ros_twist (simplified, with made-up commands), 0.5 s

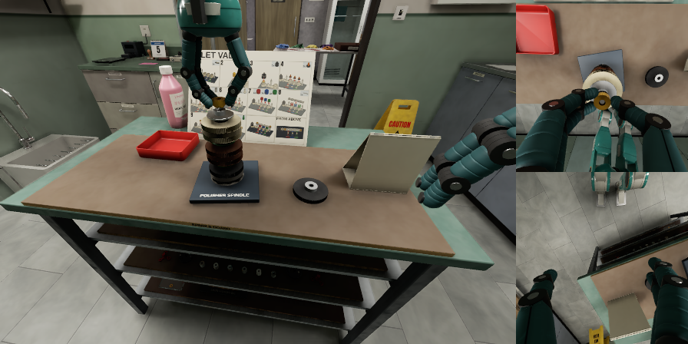R 370 -107 195, 0 0 -100, 0 100 0, 126, tips 0 -75 146, 12 74 147, -12 74 147. L 463 267 204, -1 1 -100, 30 -95 -1, 17, tips 0 20 145, 12 -13 147, -12 -15 148. Base. Camera 185 41 306, 70 37 -60, 47 -88 0

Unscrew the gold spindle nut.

right_twist: {linear: {x: 0.000, y: 0.000, z: 0.000}, angular: {x: 0.00, y: 0.00, z: 0.00}}
right_gripper: {position: 0.126}
right_thumb: {thumb_x: 0.000, thumb_y: 0.000, thumb_z: 0.000}
right_index: {index_x: 0.000, index_y: 0.000, index_z: 0.000}
right_middle: {middle_x: 0.000, middle_y: 0.000, middle_z: 0.000}
left_twist: {linear: {x: -0.001, y: 0.000, z: -0.002}, angular: {x: -0.01, y: 0.00, z: -1.75}}
left_gripper: {position: 0.036}
left_thumb: {thumb_x: 0.000, thumb_y: 0.009, thumb_z: 0.000}
left_index: {index_x: 0.000, index_y: -0.031, index_z: 0.000}
left_middle: {middle_x: 0.000, middle_y: -0.021, middle_z: -0.001}
cmd_vel: {linear: {x: 0.000, y: 0.000}, angular: {z: 0.000}}
